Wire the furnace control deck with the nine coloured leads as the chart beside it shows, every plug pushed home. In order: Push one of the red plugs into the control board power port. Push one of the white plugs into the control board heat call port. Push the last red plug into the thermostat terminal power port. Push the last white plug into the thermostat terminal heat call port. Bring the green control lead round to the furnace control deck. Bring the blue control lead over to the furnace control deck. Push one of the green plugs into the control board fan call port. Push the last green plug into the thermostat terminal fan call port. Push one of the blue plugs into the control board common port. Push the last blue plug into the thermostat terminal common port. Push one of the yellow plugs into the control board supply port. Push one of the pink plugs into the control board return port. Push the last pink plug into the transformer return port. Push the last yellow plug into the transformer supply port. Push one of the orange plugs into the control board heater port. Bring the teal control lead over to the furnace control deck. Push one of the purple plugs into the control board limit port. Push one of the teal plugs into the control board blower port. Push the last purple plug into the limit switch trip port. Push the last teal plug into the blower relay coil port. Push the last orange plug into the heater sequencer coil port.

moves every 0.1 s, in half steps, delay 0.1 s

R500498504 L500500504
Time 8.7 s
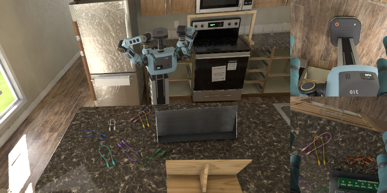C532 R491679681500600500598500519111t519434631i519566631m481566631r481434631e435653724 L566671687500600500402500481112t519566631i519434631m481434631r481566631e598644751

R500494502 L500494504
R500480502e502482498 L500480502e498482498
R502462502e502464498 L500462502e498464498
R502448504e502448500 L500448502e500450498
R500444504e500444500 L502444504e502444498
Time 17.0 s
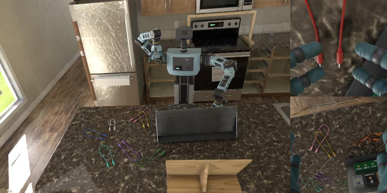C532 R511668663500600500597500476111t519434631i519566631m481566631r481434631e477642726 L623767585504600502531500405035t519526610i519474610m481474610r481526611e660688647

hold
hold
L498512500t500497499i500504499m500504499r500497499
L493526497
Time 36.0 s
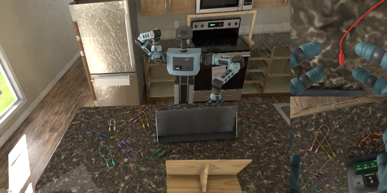C532 R511668663500600500597500476111t519434631i519566631m481566631r481434631e477642726 L625761611500600504600500501036t519526610i519474610m481474610r481526610e679687660

L507556460500490500500
L507556460498490500500
L506548466498492500500
L505530479498494500500
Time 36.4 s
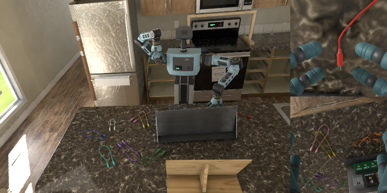C532 R511668663500600500597500476111t519434631i519566631m481566631r481434631e477642726 L626769605500600504600500506036t519526610i519474610m481474610r481526610e675688656

hold
hold
L500500502
L500500502
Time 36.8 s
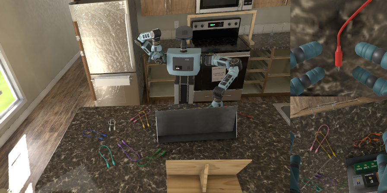C532 R511668663500600500597500476111t519434631i519566631m481566631r481434631e477642726 L626773602500600504600500509036t519526610i519474610m481474610r481526610e674690654

hold
L500502502t500496499i500504499m500504499r500496499
L500518502
L498538502
L498550502t500495499i500506499m500505499r500494499
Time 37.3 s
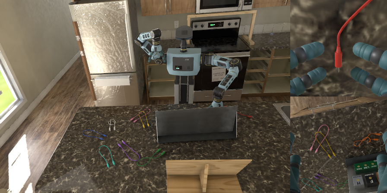C532 R511668663500600500597500476111t519434631i519566631m481566631r481434631e477642726 L626774602500600504600500509030t519523609i519477610m481477609r481523610e674690654

L500552502t500495500m500505500
L500544502t500495500i500505500m500505500r500495500
L500532502t500495500i500505500m500505500r500495500
L501520504t500495500i500505500m500505500r500495500
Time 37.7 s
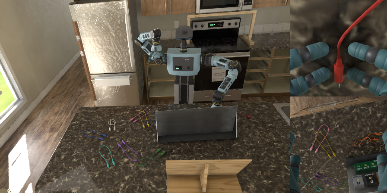C532 R511668663500600500597500476111t519434631i519566631m481566631r481434631e477642726 L626782602500600504600500509019t519517609i519482609m481482609r481518609e672693653

Lt500495500i500505500m500504501r500496501
Lt500495500i500505500m500504501r500496501
Lt500495501i500505501m500503502r500497502
Lt500496501i500504501m500498502r500502502
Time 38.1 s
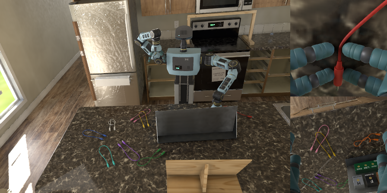C532 R511668664500600500597500476111t519434631i519566631m481566631r481434631e477642726 L626783602500600503600500509007t519511608i519488608m481488607r481512607e671694652

Lt500496501i500504501
Lt500495500i500505500
hold
Lt500496501i500504501
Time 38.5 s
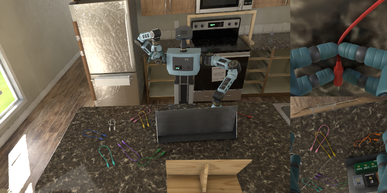C532 R511668664500600500597500476111t519434631i519566631m481566631r481434631e478642726 L626783602500600503600500509000t519506609i519492609m481487607r481513607e671694653

Lt500495501i500505501
Lt500497500i500503500
Lt500495496i500508494m500508496r500492496
Lt500490490i500516485m500516488r500484488
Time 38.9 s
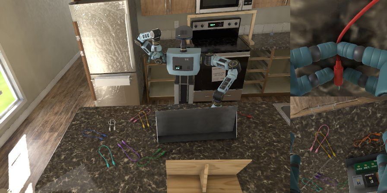C532 R511668664500600500597500476111t519434631i519566631m481566631r481434631e478642726 L626783602499600503600500509000t519504610i519492610m481487608r481513608e671694652

Lt500486486i500521479m500520482r500480482
Lm500518484r500482484
Li500520481
Lt500487488
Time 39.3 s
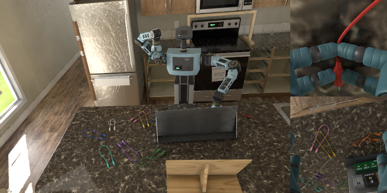C532 R511668664500600500597500476111t519434631i519566631m481566631r481434631e478642726 L626783602499600504600500509000t519504608i519493608m481490606r481510606e671694652

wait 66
L500502500
L497490496
L491468485
L485442474498502500500
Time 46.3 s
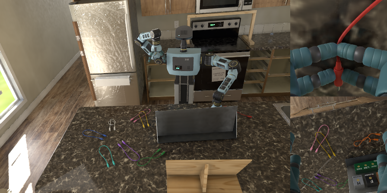C532 R511668664500600500597500476111t519434631i519566631m481566631r481434631e478642726 L626783602500600504600500509000t519504608i519493608m481490606r481510606e671694652

L480414463498504500500
L476398455496508499500
L478404443496510499500e462468482
L482424432496512499500e451478476
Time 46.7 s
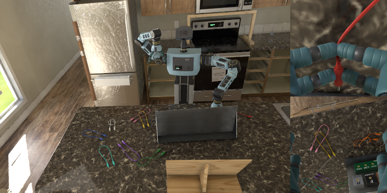C532 R511668663500600500597500476111t519434631i519566631m481566631r481434631e477642726 L624772597500600503600500507000t519504608i519493608m481490606r481510607e669691651

L489460425e440494470
L494490426496506501500
L496508442
L499514460
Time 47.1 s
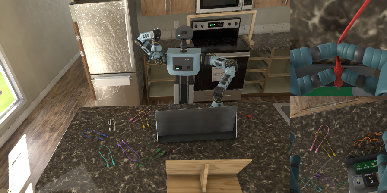C532 R511668663500600500597500476111t519434631i519566631m481566631r481434631e477642726 L621763585500600501600500502000t519504608i519493608m481490606r481510607e661688647

L500512478
hold
hold
L500500502
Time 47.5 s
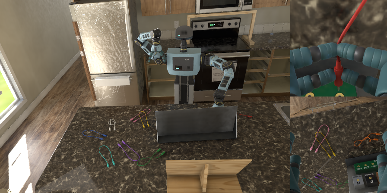C532 R511668663500600500597500476111t519434631i519566631m481566631r481434631e477642726 L621765579500600501600500501000t519504608i519493608m481490606r481510606e657691645

hold
hold
L503500483498502498500
L507500468496504499500
L504502465
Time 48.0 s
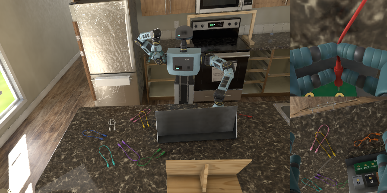C532 R511668663500600500597500476111t519434631i519566631m481566631r481434631e477642726 L621765579500600500600500501000t519504608i519493608m481490606r481510606e656691645

L501504471
L501508480
L501508484
L500504488
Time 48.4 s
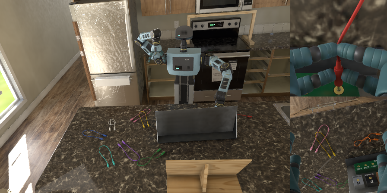C532 R511668663500600500597500476111t519434631i519566631m481566631r481434631e477642726 L622766573500600499600500499000t519504608i519493608m481490606r481510606e651693643

L500500488
L500494488
L501492484
L501494480
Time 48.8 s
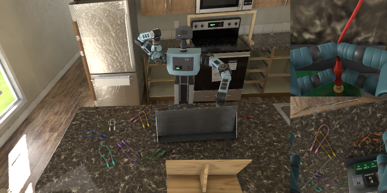C532 R511668664500600500597500477111t519434631i519566631m481566631r481434631e477642726 L622767571500600499600500499000t519504608i519493608m481490606r481510607e648695642

L501496480m500517485
L501496480
L500498478
Lm500516487r500484486
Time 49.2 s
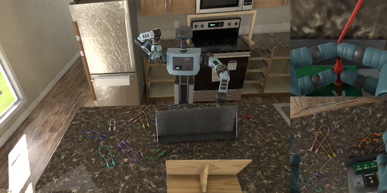C532 R511668664500600500597500477111t519434631i519566631m481566631r481434631e477642726 L622765569500600498600500499000t519504608i519493608m481491606r481509606e643697642

Lm500516486
L501502492r500483485
L502504498
L503504504
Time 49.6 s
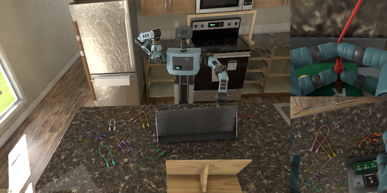C532 R511668665500600500597500477111t519434631i519566631m481566631r481434631e478642726 L622765569500600498600500499000t519504608i519493608m481491606r481510606e641698641

L501502508
hold
hold
hold
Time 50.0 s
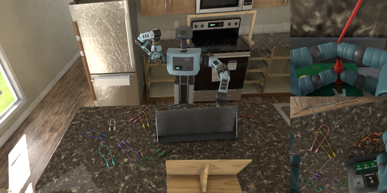C532 R511668663500600500597500476111t519434631i519566631m481566631r481434631e477642726 L622765569500600497600500499000t519504608i519493608m481491606r481509606e645696642

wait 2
Lr500484485
Lt500494493i500512488m500509492r500490491
Lt500509500i500496498m500495501r500504500
Lt500520502i500483502m500484504r500515504
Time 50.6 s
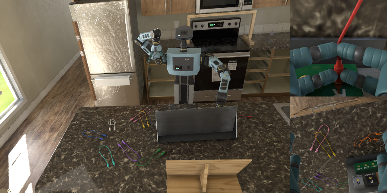C532 R511668663500600500597500476111t519434631i519566631m481566631r481434631e477642726 L622765569500600498600500499000t519504608i519493608m481491606r481510606e645696642

L501502504t500519503i500479503m500482505r500517505
Lt500515502i500484503m500483504r500516504
Lt500506501m500493502r500507502
Lm500498500r500502500
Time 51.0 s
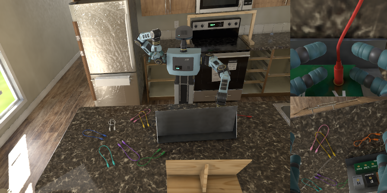C532 R511668663500600500597500476111t519434631i519566631m481566631r481434631e477642726 L622766569500600498600500499031t519524610i519477610m481476610r481524610e645696642

hold
hold
hold
L501494506
L500486510
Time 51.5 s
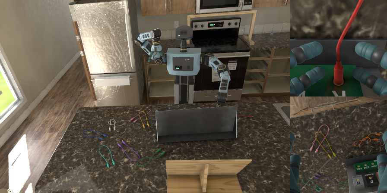C532 R511668663500600500597500476111t519434631i519566631m481566631r481434631e477642726 L622766569500600498600500499036t519526611i519474610m481474610r481526610e645696642

L502470522
L504454536
L513436553500506502500
L527424566502514502500
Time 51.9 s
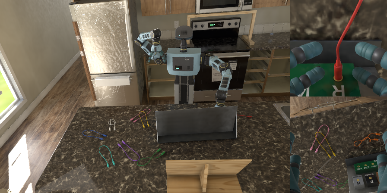C532 R511668663500600500597500476111t519434631i519566631m481566631r481434631e477642726 L622761572501600498600499499036t519526611i519474610m481474610r481526610e650692643

L544422570504524501500
L556430566506532501500
L555444551506532501500
L547460537504526499500
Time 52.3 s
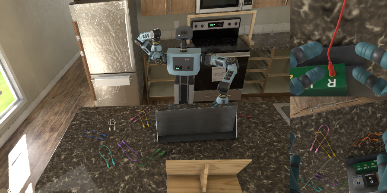C532 R511668664500600500597500476111t519434631i519566631m481566631r481434631e477642726 L629750582500600499599500486036t519526611i519474610m481474610r481526610e664685649

L530476521504518499500
L516488511
hold
hold
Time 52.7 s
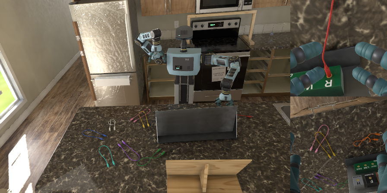C532 R511668663500600500597500476111t519434631i519566631m481566631r481434631e477642726 L634746585500600501597500477036t519526611i519474610m481474610r481526610e670683653

hold
hold
B501494496
B502483489
B503470481
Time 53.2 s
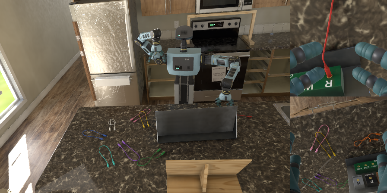C532 R511668664500600500597500476111t519434631i519566631m481566631r481434631e476642727 L633746585500600501597501476036t519526611i519474610m481474610r481526610e669683653

B504460474
B505451469
B505445465
B506441463
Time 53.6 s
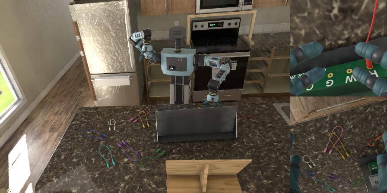C532 R488668671500600500595500469111t519434631i519566631m481566631r481434631e459643737 L604746584500600501595500469036t519526611i519474610m481474610r481526610e645683649

B506440462
B505441462
B505445464
B505451469
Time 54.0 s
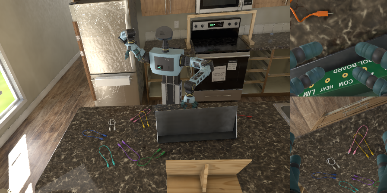C532 R455668687500600500591500458111t519434631i519566631m481566631r481434631e434642755 L561746587500600501591500458036t519526611i519474610m481474610r481526610e609683646

B504460475
B503471481
B502483488
B501492495
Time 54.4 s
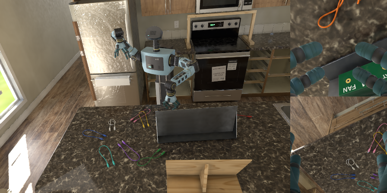C532 R432669700501600500587499451111t519434631i519566631m481566631r481434631e418642769 L529745592501600501587500451036t519526611i519474610m481474610r481526610e584683647

B505493495
B513485488
B521475480
B527466473
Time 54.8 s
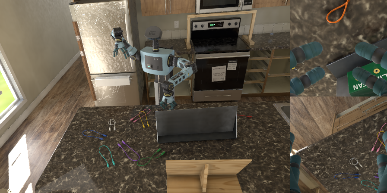C532 R430668702499600500586501449111t519434631i519566631m481566631r481434631e413642772 L524746591499600501586501449036t519526611i519474610m481474610r481526610e575683645

B533458468
B536453464
B538451462
B538451462
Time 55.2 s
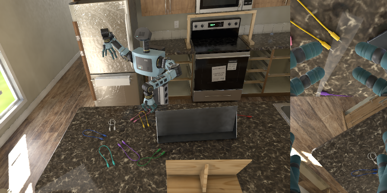C532 R399669708500600500581500441111t519434631i519566631m481566631r481434631e392643779 L483746589501600501581500441036t519526611i519474610m481474610r481526610e542683637

B537452463
B534456466
B530462470
B524469476
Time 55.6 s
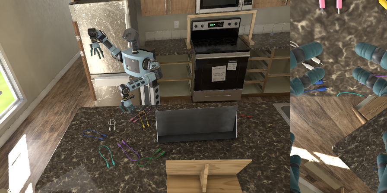C532 R369668718500600500574500432111t519434631i519566631m481566631r481434631e370642790 L439746591501600501574500432036t519526611i519474610m481474610r481526610e503683632

B517478483
B509489491
hold
hold
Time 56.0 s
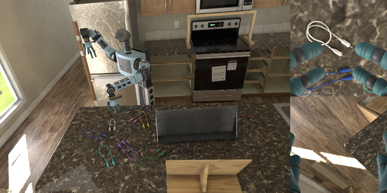C532 R353669725501600500570499428111t519434631i519566631m481566631r481434631e360642796 L416746594501600501570500428036t519526611i519474610m481474610r481526610e484683632

hold
hold
hold
hold
